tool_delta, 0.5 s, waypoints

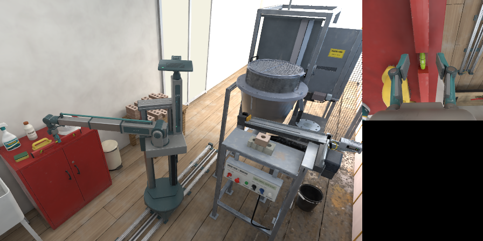R -1144 1176 1472, 0 100 0, 80 0 -60, 52. Base. Camera 2127, 0 55 84, 100 0 0

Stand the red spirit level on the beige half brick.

R495501526 B500500500
